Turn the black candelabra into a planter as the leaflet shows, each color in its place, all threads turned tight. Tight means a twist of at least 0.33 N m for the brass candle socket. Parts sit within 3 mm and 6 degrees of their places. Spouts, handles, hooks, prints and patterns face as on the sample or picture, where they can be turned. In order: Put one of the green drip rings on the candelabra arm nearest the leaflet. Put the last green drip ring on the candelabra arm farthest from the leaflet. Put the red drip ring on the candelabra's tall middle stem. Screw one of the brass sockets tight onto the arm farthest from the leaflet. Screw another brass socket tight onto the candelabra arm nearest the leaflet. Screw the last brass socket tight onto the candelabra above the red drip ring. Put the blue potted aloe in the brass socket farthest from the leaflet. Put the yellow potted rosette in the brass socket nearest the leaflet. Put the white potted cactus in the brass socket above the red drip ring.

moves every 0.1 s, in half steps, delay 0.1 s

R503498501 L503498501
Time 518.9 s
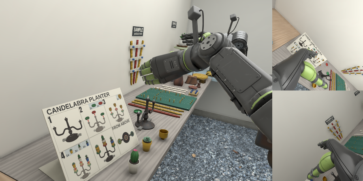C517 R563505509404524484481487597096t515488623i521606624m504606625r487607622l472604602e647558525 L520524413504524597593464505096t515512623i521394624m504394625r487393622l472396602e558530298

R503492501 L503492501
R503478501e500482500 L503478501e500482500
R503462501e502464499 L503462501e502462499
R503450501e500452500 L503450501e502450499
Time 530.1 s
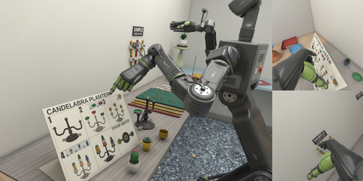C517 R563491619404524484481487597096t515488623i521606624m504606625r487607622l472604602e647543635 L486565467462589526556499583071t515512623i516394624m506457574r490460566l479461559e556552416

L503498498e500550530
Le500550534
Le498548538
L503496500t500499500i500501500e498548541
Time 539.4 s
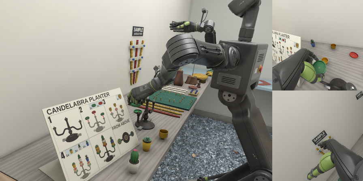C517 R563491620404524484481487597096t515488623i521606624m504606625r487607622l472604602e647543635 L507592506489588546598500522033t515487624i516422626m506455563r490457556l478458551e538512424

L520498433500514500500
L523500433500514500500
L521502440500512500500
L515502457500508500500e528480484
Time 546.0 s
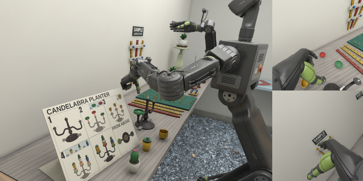C517 R563491619404524485481487597096t515488623i521606624m504606625r487607622l472604602e647543635 L501585541528589535579499439048t515497624i515410625m506457574r490460566l479461559e534546434

L517566581500558503500
L521572576500556503500
L525578571500554503500
L524584567501552504500
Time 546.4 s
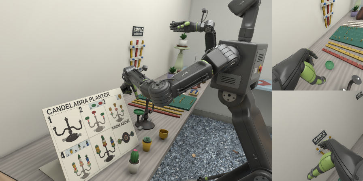C517 R563491620404524485481487597096t515488623i521606624m504606625r487607622l472604602e647543635 L505601558539590520547499412048t515497624i515410625m506457574r490460566l479461559e530560455

L524584559501548504500
L525580551500540503500
L520564537501528502500
L514542522501518502500
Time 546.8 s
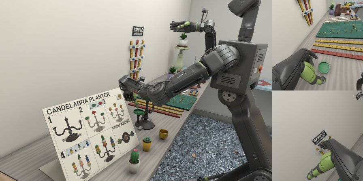C517 R563491620404524485481487597096t515488623i521606624m504606625r487607622l472604602e647543636 L511619570542591506516500401048t515497624i515410625m506457574r490460566l479461559e531568476

L506518508
L503504500
hold
hold
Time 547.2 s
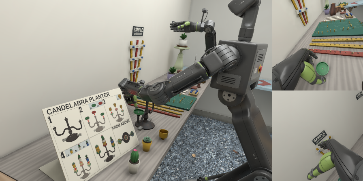C517 R564491620404524484481487597096t515488623i521606624m504606625r487607622l472604602e647543636 L512623572541591504510500401048t515497624i515410625m506457574r490460566l479461559e532570483

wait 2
L500498497
L498498497
hold
L502498499
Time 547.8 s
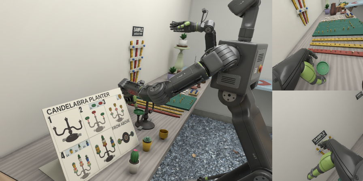C517 R564491620404524484481487597096t515488623i521606624m504606625r487607622l472604602e648543636 L511623572541591504511500401048t515497624i515410625m506457574r490460566l479461559e532570483

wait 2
L502500499
L504502499t500499500i500502500
L509506498t500497500i500504500
L509506498t500492500i500509500m500500498r500500499l500500499
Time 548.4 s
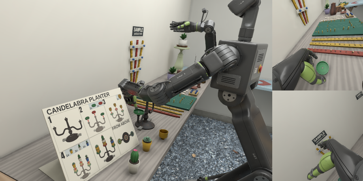C517 R564491620404524484481487597096t515488623i521606624m504606625r487607622l472604602e648543635 L512624572541591504511500401047t515496624i515411625m506457574r490460566l479461559e532570483

L506506498t500497500i500504500m500499500r499500500l500500501
L507506500t500501500i500498500m500500501r500500501
L507506500t500503500r500500501l500500501
L507506500i500497500
